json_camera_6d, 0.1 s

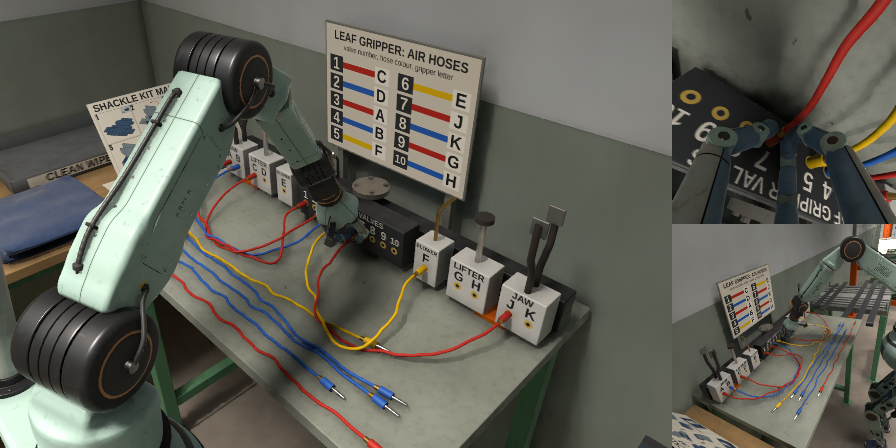R 37 28 1241, 33 56 76, -76 -32 57, 5, tips 0 -16 146, 5 5 145, -2 7 143. Base. Camera 752, 0 -84 -54
{"arm": {"position": [0.037, 0.028, 1.241], "rotation": [-0.565, 0.760, -0.321, -0.756, -0.321, 0.571], "gripper": 0.005, "thumb": [0.000, -0.016, 0.146], "index": [0.005, 0.005, 0.145], "middle": [-0.002, 0.007, 0.143]}, "base": [0.000, 0.000, 0.000]}

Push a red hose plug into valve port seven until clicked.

{"arm": {"position": [0.036, 0.027, 1.239], "rotation": [-0.565, 0.760, -0.321, -0.756, -0.321, 0.571], "gripper": 0.014, "thumb": [0.000, -0.021, 0.146], "index": [0.018, 0.010, 0.146], "middle": [-0.017, 0.012, 0.146]}, "base": [0.000, 0.000, 0.000]}
